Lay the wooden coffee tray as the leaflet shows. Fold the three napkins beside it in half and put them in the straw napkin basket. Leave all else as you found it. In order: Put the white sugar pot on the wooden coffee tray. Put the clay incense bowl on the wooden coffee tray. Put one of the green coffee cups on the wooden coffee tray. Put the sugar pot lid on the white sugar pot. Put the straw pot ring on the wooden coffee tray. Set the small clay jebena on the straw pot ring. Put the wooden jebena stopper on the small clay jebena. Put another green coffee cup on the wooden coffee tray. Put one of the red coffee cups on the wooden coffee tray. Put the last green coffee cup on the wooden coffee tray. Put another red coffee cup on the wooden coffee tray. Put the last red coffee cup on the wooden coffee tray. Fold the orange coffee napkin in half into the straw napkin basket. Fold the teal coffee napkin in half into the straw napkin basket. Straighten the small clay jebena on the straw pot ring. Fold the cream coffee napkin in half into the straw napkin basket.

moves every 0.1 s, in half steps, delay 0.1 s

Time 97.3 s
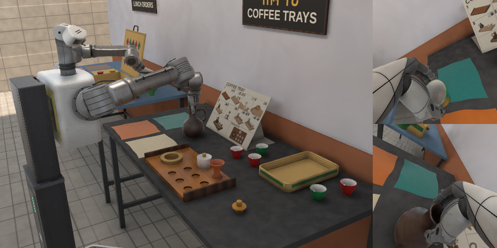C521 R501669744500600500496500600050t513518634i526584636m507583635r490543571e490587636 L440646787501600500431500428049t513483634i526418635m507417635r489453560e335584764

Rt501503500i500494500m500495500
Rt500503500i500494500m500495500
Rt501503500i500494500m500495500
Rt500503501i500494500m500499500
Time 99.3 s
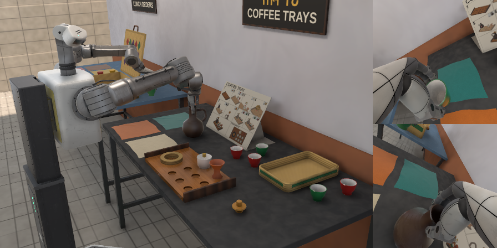C521 R501668743500600500496500600034t514524634i526573635m507575635r489545561e490587636 L440646787500600500431500428049t513483634i526418635m507417635r489453560e335584764

R496468495t502524494i498487497m499488496 Lt503490499
R497462492t502525493i498487496r500501500 Lt503490499
R497464492t502525493 Lt503490499
R497470492t502525493e497488503 Lt503490499
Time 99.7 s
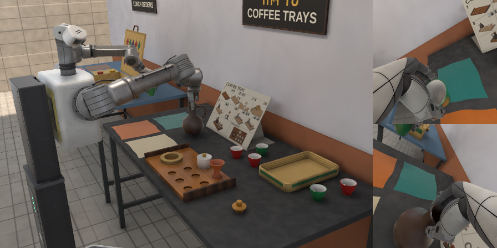C521 R501662743500600500496500600033t514524634i526573635m506575635r489547560e491583635 L440646787501600500431500428049t513483634i526418635m507417635r489453560e335584764

R498478494t502525493 Lt503490499
R499480496t502525493 Lt503490499
R499486496t502525493 Lt503490499
Rt502525493 Lt503490499
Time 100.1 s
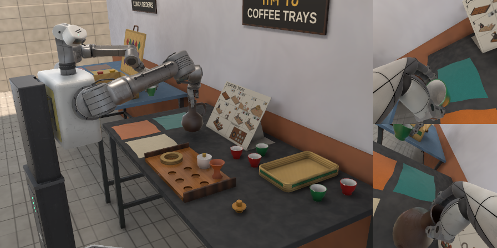C521 R501659743500600500496500600033t514524634i526573635m506575635r489547560e491580634 L440646787501600500431500428049t513483634i526418635m507417635r489453560e335584764

Rt502525493 Lt503490499
Rt502525493 Lt503490499
Rt502525493 Lt503490499
R495492491t502525493 Lt503490499
